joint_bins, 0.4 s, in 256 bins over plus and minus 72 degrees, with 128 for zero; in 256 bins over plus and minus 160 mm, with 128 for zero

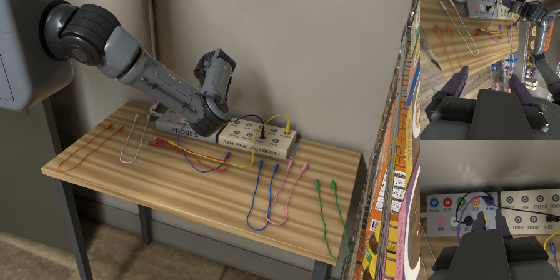R joints 28 39 -27 88 -58 -48 78, 603 -307 134, 51 3 -86, 12 -99 4, 26. L joints 37 64 -24 136 -74 18 138, 351 145 373, 3 -73 -68, -32 -65 69, 94. Torso joints 567. Base. Camera -647 -811 844, 77 33 -54, 39 -92 0

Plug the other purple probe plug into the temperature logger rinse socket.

119 155 124 157 135 137 87 70 128 128 128 128 128 128 128 255 128 128 128 128
